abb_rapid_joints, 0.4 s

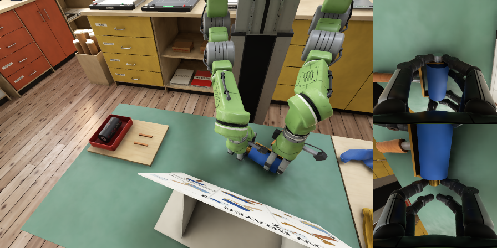R joints -11 1 63 30 79 -148 104, 456 -47 29, -38 23 -89, 79 -41 -45, 22, tips 18 -19 147, 18 19 146, -18 10 144, -18 -10 144. L joints -17 -10 81 25 141 117 -55, 510 65 34, 0 0 -100, 84 -54 0, 15, tips 18 22 146, 18 -9 146, -18 -39 146, -18 36 146. Torso joints 672. Base. Camera 884 -123 603, -65 -20 -73, -21 97 -8
T_ROB_R: MoveAbsJ [-11.1,1.4,63.0,29.5,79.4,-148.1,103.8], vmax, fine, tool0;
T_ROB_R: g_MoveTo 22.2;
T_ROB_R: Set_thumb [18.2,-19.4,146.5];
T_ROB_R: Set_index [18.4,18.8,146.4];
T_ROB_R: Set_middle [-18.4,9.9,143.7];
T_ROB_R: Set_ring [-18.4,-9.9,143.7];
T_ROB_L: MoveAbsJ [-17.2,-10.4,81.4,24.6,140.5,117.3,-54.6], vmax, fine, tool0;
T_ROB_L: g_MoveTo 14.8;
T_ROB_L: Set_thumb [18.3,21.7,146.0];
T_ROB_L: Set_index [18.4,-9.1,146.0];
T_ROB_L: Set_middle [-18.4,-39.3,146.2];
T_ROB_L: Set_ring [-18.4,36.0,146.2];
Set_torso [672.1];
Set_base [0.0,0.0,0.0];

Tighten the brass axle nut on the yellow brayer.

T_ROB_R: MoveAbsJ [-32.0,-26.7,65.4,66.9,25.5,-120.2,97.6], vmax, fine, tool0;
T_ROB_R: g_MoveTo 27.7;
T_ROB_R: Set_thumb [18.2,-22.3,147.0];
T_ROB_R: Set_index [18.4,21.5,146.3];
T_ROB_R: Set_middle [-18.4,19.7,146.1];
T_ROB_R: Set_ring [-18.4,-19.7,146.1];
T_ROB_L: MoveAbsJ [-17.2,-10.0,80.9,24.4,140.7,117.1,-54.7], vmax, fine, tool0;
T_ROB_L: g_MoveTo 0.3;
T_ROB_L: Set_thumb [18.1,9.4,141.8];
T_ROB_L: Set_index [19.4,10.6,136.2];
T_ROB_L: Set_middle [-17.4,-20.4,143.2];
T_ROB_L: Set_ring [-17.4,14.8,142.1];
Set_torso [673.2];
